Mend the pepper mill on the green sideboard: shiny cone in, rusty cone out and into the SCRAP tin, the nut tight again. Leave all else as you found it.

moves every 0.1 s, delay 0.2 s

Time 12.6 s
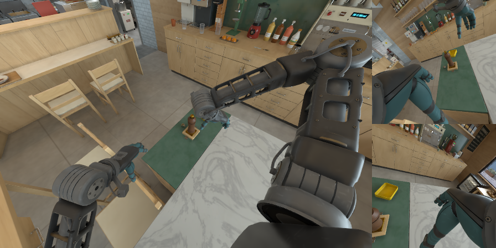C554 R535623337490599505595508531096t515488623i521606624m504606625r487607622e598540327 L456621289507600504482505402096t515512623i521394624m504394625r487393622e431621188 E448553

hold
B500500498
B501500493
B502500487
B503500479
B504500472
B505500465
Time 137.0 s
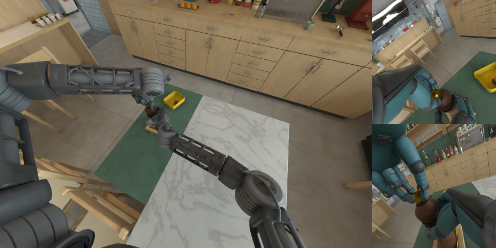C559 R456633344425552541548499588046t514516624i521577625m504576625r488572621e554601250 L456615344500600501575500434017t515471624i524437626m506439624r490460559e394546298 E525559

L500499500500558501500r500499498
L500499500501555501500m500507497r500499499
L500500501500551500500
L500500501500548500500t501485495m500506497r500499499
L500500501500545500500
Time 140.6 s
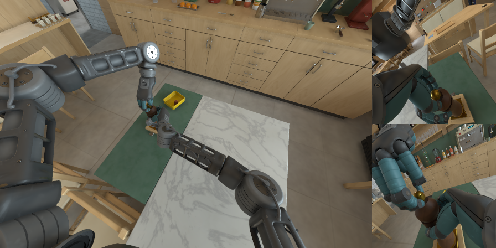C559 R456633344425552541548499588046t515516624i521577625m504576625r488572621e554601250 L457615344500600501507499600036t515479624i524428626m506428625r490459561e405554305 E525559

L500500500500443499500
Rt502518497 L500499500500443499500
L500499500500443498500e455507467
L500500500500443498500
L500500500501445499500
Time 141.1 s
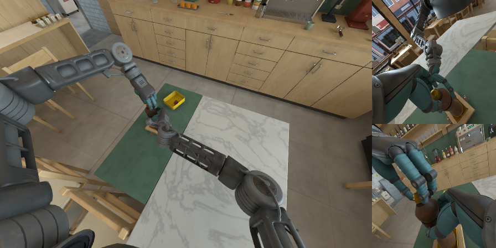C559 R456633344425552541548500588046t515516624i521577625m504576625r488572621e554601250 L457615344499600500418499557035t515478624i524429625m507428625r490460566e386557295 E525559

L500500499501449499500
L501498500501453499500
L501499500500456499500
L501499500500458499500
L500500499500459499500
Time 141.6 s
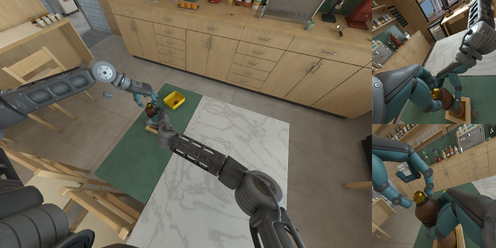C559 R456633344425552541548499588046t515516624i521577625m504576625r488572621e554601250 L456615344499600500405499468035t515478624i524429625m507428625r490460566e369563278 E525559

L500499500500459499500
L500500501500459499500
L500500501500458499500
L501500500500455499500
L500499500500451500500e522484526
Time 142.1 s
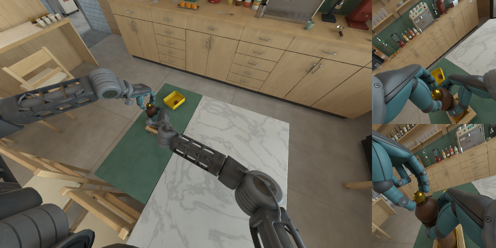C559 R456633344425552541548499588046t515516624i521577625m504576625r488572621e554601250 L456615344500600500452500412035t515478624i524429625m507428625r490460566e366565275 E525559

L500499501500447500500
L500499501500444500500
L501501500499442500500e545478537
L501501500499442500500e547478533
L500499501500442500500
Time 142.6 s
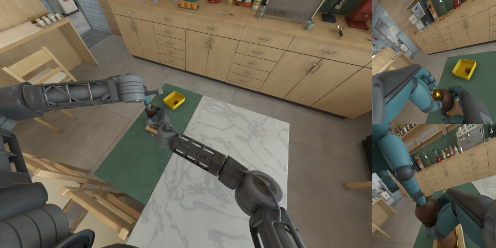C559 R456633344425552541548499588046t515516624i521577625m504576625r488572621e554601250 L456615344501600500542500409035t515478624i524429625m507428625r490460566e378557288 E525559

L500500500499442500500e543491523
L500501499499443500500e540486517
L500500500499447500500e535485512
Rt500518497r500497499 L500499500500466500500
L500499500500487500500
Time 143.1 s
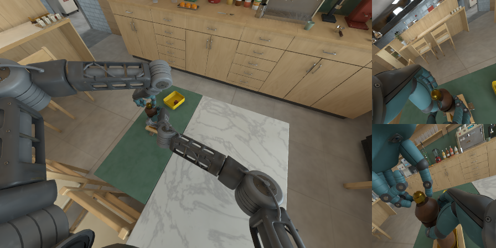C559 R456633344425552541548499588046t515516624i521577625m504576625r488572621e554602250 L456615344500600501599500490035t515478624i524429625m507428625r490460566e401550302 E525559

hold
L500500500500500500500
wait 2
Lt500495500i500506500m500507500
Li500510500m500510500
Lt500495500i500506500m500505500
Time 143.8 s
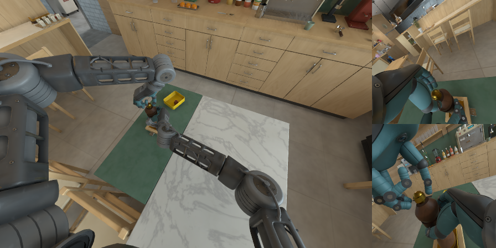C559 R456633344425552541548499588046t515516624i521577625m504576625r488572621e554601250 L456615344500600501599500511034t515478624i524429625m507428625r490460566e406548303 E525559

Lt500496500i500504500m500504500
Lt500496500i500502500
Lt500497499i499501500
Lt501490497i499504499m499504498r500500498
Lt501483495i499507498m499507497r500500497
L500500500500505500500t502483495i499508498
L500500501500526500500t501482495i499510497m500507498r500500497e490496495
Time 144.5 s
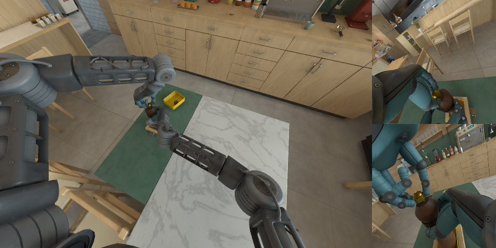C559 R456633344425552541548499588046t515516624i521577625m504576625r488572621e554601250 L457615344500600501599500511020t515472624i524437625m506437625r490460565e406548303 E525559

L499500501500546500500r500500497
L499500500500556501500m500508497e467497484
L500500500501558501500i498509497r500500497
L500500501500558500500
L500500500500558500500
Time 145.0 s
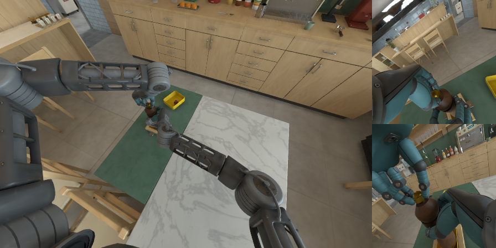C559 R456633344425552541548499588046t515516624i521577625m504576625r488572621e554601250 L456615344500600500590500457017t515470624i524438625m506439625r490460560e397547299 E525559

L500500500500558501500m500507497r500499498
L500500500501558501500
L500500500501554500500
L500500500500550500500r500499499
L500500501500547500500
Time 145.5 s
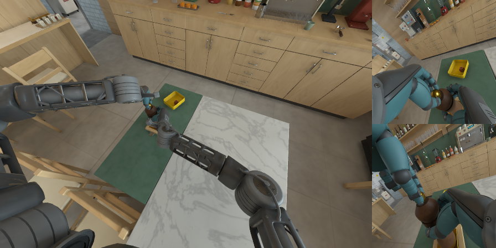C559 R456633344425552541548499588046t515516624i521577625m504576625r487572621e554602250 L457615344499600500507500400017t515470624i524438625m506439625r490459557e374557284 E525559

L500500501500544500500
L500500501500542500500
L500500501500542500500
L499500500500542500500
L500500500501542500500
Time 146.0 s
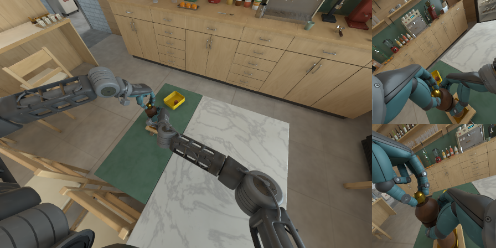C559 R456633344425552541548499588046t515516624i521577625m504576625r487572621e554602250 L457615344500600500430500428017t515470624i524438625m506439625r490458556e366565274 E525559

L500501500501544501500
L500501500500546501500
L500501500500550501500
L500501500500554501500
L500501500500558501500
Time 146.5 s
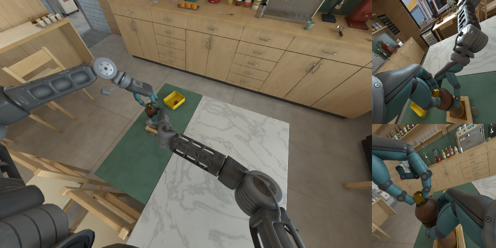C559 R456633344425552541548499588046t515516624i521577625m504576625r487572621e554602250 L457615344500600500400500498017t515470624i524437625m506439625r490458556e372562282 E525559

Rr500498500 L500501500500559501500
L499501500500559501500e544495529
L499501500500558501500e544489524
L499501500500558501500
L499501500501558501500e534493514
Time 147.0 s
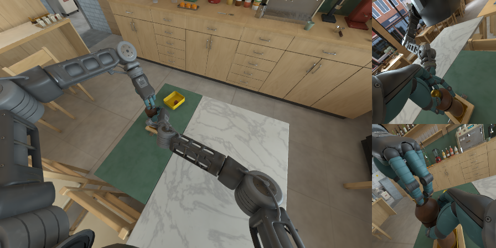C559 R456633344425552541548499588046t515516624i521577625m504576625r487572621e554602250 L457615344500600500447500585017t515470624i524438625m506438625r490458556e392559299 E525559

L499501500501558501500
L499501500501558501500e520491506
L499501500500544501500
L499500501500521501500
hold
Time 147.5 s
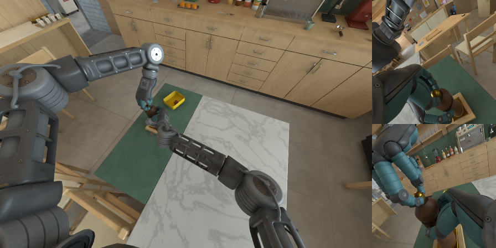C559 R456633344425552541548499588046t515516624i521577625m504576625r487572621e554601250 L457615344501600500547499588017t515470624i524438625m506438625r490458556e408554305 E525559

hold
Lt501485495i498510497r500499500
Lt500493498i499505499m500503499
L500501500501498500500t500501500i500499500m500499500r500501500
L500501500501494500500t500502500i500497500m500497500r500501500
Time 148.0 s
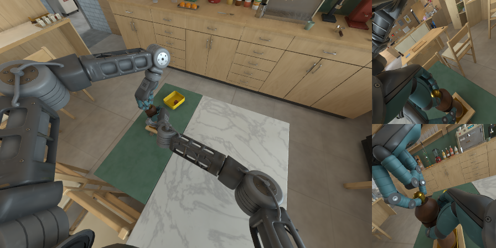C559 R456633344425552541548499588046t515516624i521577625m504576625r487572621e554601250 L456615344500600500563500578017t514470624i524438625m506439625r490457556e409553306 E525559

L500500500500486500500t501504500i500495500m500495500
L500500500500469499500t501507500i500492500m500492500r500501503e493502498
L500500501500453499500r500501505
L499500501500444499500t500503500m501496500r500502506e478504493
L500500500500443499500r500501506
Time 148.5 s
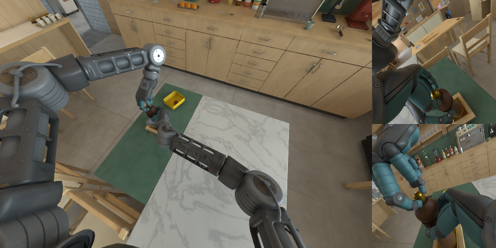C559 R456633344425552541548499588046t515516624i521577625m504576625r487572621e554601250 L457615344500600500535500594030t515476624i524431625m505431625r490459558e408554306 E525559

L500499500500443499500r500500505
L500500500500443499500e459505479
L500500500500443499500
L500499500500443499500
L500499500500443499500e457506465
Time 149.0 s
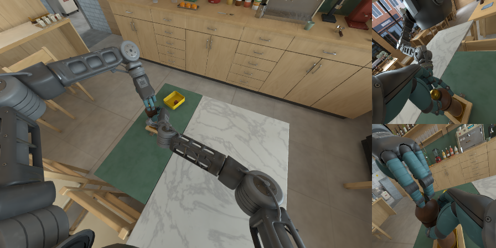C559 R456633344425552541548499588046t515516624i521577625m504576625r487572621e554601250 L456616344499600501438499578034t515478624i524429625m506429625r490460566e392557299 E525559

L500499500501443499500
L501499500501447498500
L501500500501452498500
L501499500500455499500
L500499500500458499500
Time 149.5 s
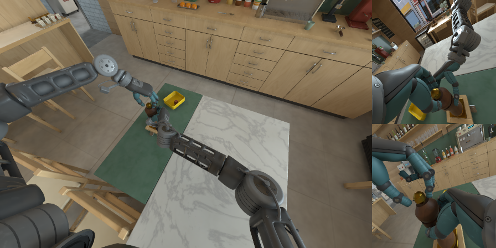C559 R456633344425552541548500588046t515516624i521577625m504576625r487572621e554601250 L456615344500600500401500490034t515478624i524429625m506429625r490460566e372561282 E525559

L501499500500459499500
L501500500500459499500
L500500500500459499500
L500499500500459499500
L500499500500456500500
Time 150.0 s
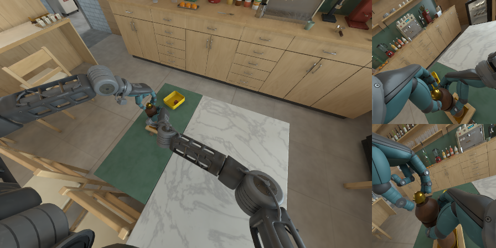C559 R456633344425552541548499588046t515516624i521577625m504576625r487572621e554601250 L457615344500600500435500424034t515478624i524429625m506429625r490460566e366565274 E525559

L500500501500452500500
L500500501500448499500e527481530
L500500501500445499500
L500499501500443500500
L501501500499442500500e548481536
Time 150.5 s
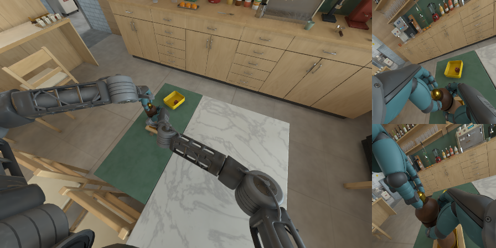C559 R456633344425552541548499588046t515516624i521577625m504576625r487572621e554601250 L456615344501600500515500401034t515478624i524429625m506429625r490460566e373560283 E525559

L501501500499442500500
L500500500499442500500e543490525
L500501499499443500500e541487519
L500500499499443500500e538480513
L500499500499457500500e529483508
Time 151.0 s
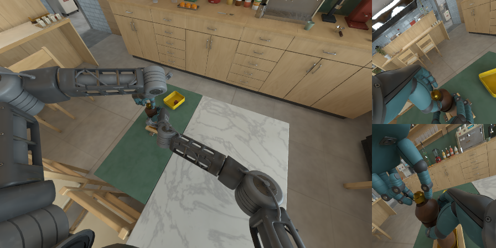C559 R456633344425552541548499588046t515516624i521577625m504576625r487572621e554601250 L456616344501600501593499463034t515478624i524429625m506429625r490460566e395553300 E525559

L500499501500479500500
hold
hold
Lt500499500i499501500
L500500500t500495500i500504500m500504500
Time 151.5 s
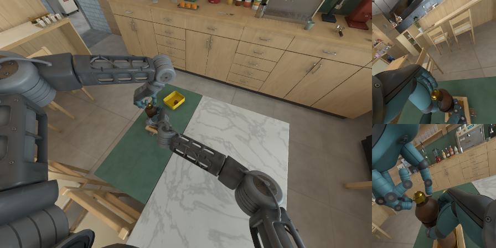C559 R456633344425552541548499588046t515516624i521577625m504576625r487572621e554601250 L456615344500600501599500511034t515478624i524429625m506429625r490460566e406547303 E525559

hold
Lt500496500i500504500m500504500
Lt500496500i500504500m500504500
Li500504500m500504500
Lt500501500i500505500m500504500
Li500505500m500504500
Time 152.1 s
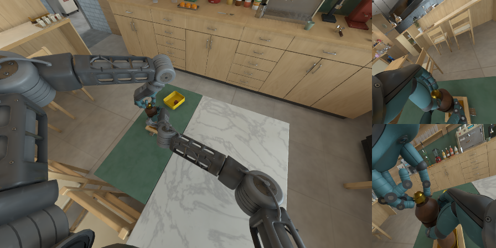C559 R456633344425552541548499588046t515516624i521577625m504576625r487572621e554601250 L456615344500600501599499511023t515473624i524435625m506435625r490460566e406547303 E525559

Li500505500m500504500
Lt501495499i499501499m500501499
Lt501487497i499504498m500503498r500500498
Lt502481495i498507497m499506497r500500497
Li498508497m499508497
L500499500500515501500t501483495i498509497r500500497
L499499500500538501500r500500497e483496492
